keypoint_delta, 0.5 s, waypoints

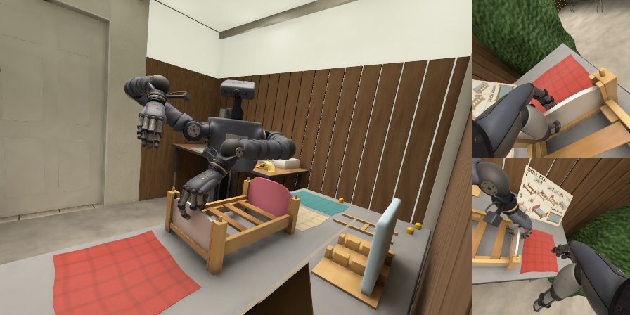R -257 98 711, 0 100 0, 24 0 -97, 96, tips 15 -12 123, 21 106 124, 4 106 125, -13 107 122, -28 104 102. L -95 276 594, -4 100 -1, 71 4 71, 26, tips 15 -26 124, 23 -67 125, 6 -67 125, -10 -41 63, -21 -39 57. Base. Camera 390, 2 16 99, 99 -13 0

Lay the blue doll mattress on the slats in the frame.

R500500500 L500491501516501516484499484t500513500i500487500m500487500r500501504l500500503 B500500500
